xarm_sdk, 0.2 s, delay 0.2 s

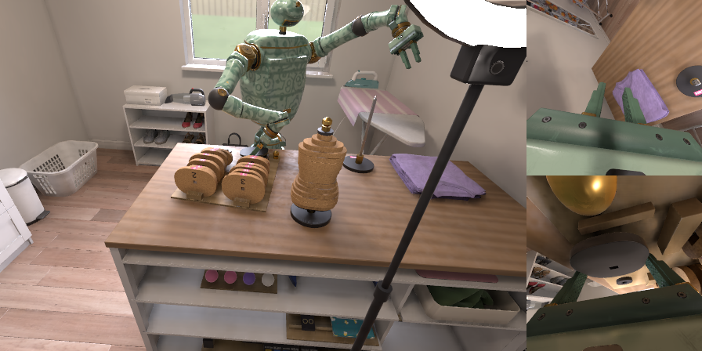R 267 -318 832, -42 -38 -82, 66 -75 0, 100. L 716 85 1285, 68 -24 -69, -71 5 -71, 30. Base. Camera 1213 -1054 1443, -64 55 -53, 62 78 5
right.set_servo_cartesian([267.3, -317.8, 831.9, 179.7, 34.5, 41.0])
right.set_gripper_position(769)
left.set_servo_cartesian([715.8, 85.0, 1285.1, -134.5, -8.1, -102.0])
left.set_gripper_position(234)
base.move(0.0, 0.0, 0.0)

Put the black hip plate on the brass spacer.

right.set_servo_cartesian([262.9, -309.8, 863.7, 179.9, 34.5, 34.5])
right.set_gripper_position(678)
left.set_servo_cartesian([715.9, 85.0, 1285.1, -134.6, -8.1, -102.0])
base.move(0.1, 0.0, 0.0)
